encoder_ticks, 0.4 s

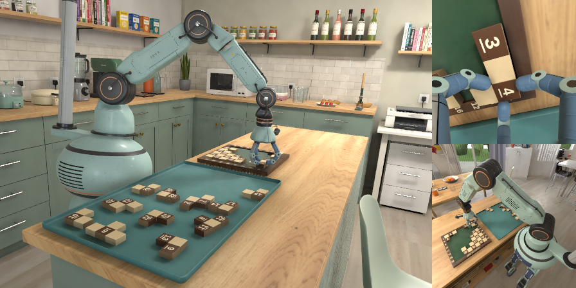R joints 66 44 93 9 41 63, 206 -504 883, 0 0 -100, -72 -69 0, 36, tips 0 -27 133, 22 13 132, -22 12 132. Torso joints 291. Base. Camera -940 -890 1245, 87 44 -24, 46 -89 5
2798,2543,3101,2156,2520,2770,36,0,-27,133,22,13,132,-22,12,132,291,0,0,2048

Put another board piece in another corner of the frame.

2797,2549,3101,2157,2515,2769,21,0,-23,130,17,10,129,-18,9,130,291,0,0,2048
